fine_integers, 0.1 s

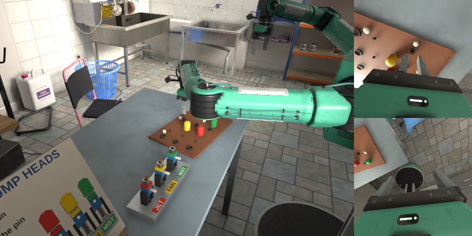R 549 -172 317, 0 0 -100, 0 -100 0, 110. L 696 206 68, 0 0 -100, 28 -96 0, 24. Camera 30 1045 642, 56 -66 -50, -75 -66 3
54892,-17188,31699,31412,-12,-33,11000,69602,20633,6760,-31078,-4438,-6,2400

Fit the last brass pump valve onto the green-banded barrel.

54883,-17158,31706,31411,-10,-18,11000,69563,20672,6260,-31090,-4445,-7,2400
